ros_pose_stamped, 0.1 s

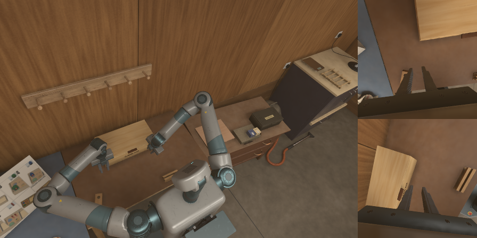R 533 -65 179, 32 1 -95, -93 -19 -31, 30. L 536 255 176, -7 1 -100, 0 -100 -1, 30. Base. Camera -151 355 1537, 47 -42 -77, -51 -85 14
right_pose: {position: {x: 0.5334, y: -0.0646, z: 0.1792}, orientation: {x: -0.761, y: 0.628, z: -0.122, w: 0.105}}
right_gripper: {position: 0.0300}
left_pose: {position: {x: 0.5362, y: 0.2554, z: 0.1757}, orientation: {x: -0.999, y: -0.002, z: 0.034, w: 0.004}}
left_gripper: {position: 0.0300}
base: {forward: 0.0000, left: 0.0000, turn_left: 0.000}

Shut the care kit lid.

right_pose: {position: {x: 0.5082, y: -0.1108, z: 0.1967}, orientation: {x: -0.799, y: 0.597, z: -0.050, w: 0.042}}
left_pose: {position: {x: 0.5365, y: 0.2545, z: 0.1755}, orientation: {x: -0.999, y: -0.002, z: 0.034, w: 0.004}}
base: {forward: 0.0000, left: 0.0001, turn_left: 0.000}
